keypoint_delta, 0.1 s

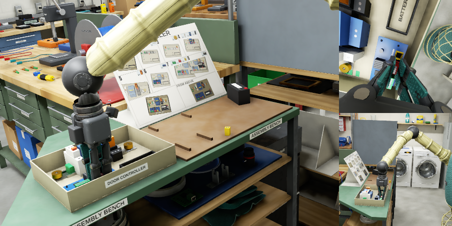R -207 437 818, -1 100 0, 64 0 -77, 11. Camera 487, -3 35 94, 100 10 0

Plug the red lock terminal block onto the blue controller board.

R500497500507501492493500509
